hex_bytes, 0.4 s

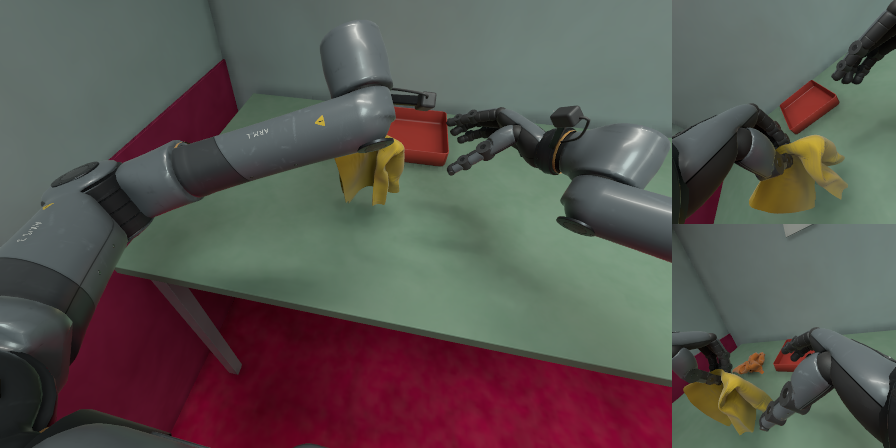R 210 319 463, -78 57 26, 23 -13 97, 92, tips 16 -8 123, 29 101 125, 6 101 125, -17 101 121. L 66 326 496, 3 99 13, -20 13 -97, 1, tips 16 -39 122, 24 -55 124, 6 -57 125, -13 -51 121. Base. Head 13 49. Camera 534, 0 75 66, 100 0 0

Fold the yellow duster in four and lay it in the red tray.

8497DE86A7B480185A00E800800800800800800800800800800800800800800800800800800FFE800800800800800800800800800800800800800800800800800
